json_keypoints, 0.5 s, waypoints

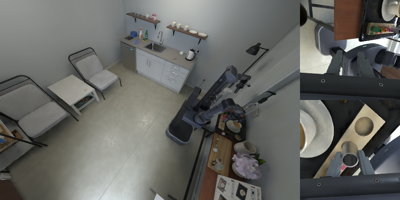R 335 -37 1093, 0 0 -100, -76 -65 0, 32. L 321 418 1215, 0 -57 -82, 0 -82 57, 31. Base. Camera -259 -1094 2167, -27 55 -79, 83 54 9
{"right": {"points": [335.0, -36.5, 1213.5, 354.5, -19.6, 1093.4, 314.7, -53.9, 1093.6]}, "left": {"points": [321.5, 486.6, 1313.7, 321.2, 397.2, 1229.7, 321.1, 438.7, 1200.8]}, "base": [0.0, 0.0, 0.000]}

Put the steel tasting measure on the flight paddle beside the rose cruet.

{"right": {"points": [334.5, -27.1, 1202.0, 350.7, -12.5, 1082.0, 318.4, -40.5, 1081.9]}, "left": {"points": [321.0, 485.6, 1314.1, 320.8, 396.1, 1230.1, 320.7, 437.6, 1201.2]}, "base": [0.4, 0.0, 0.000]}
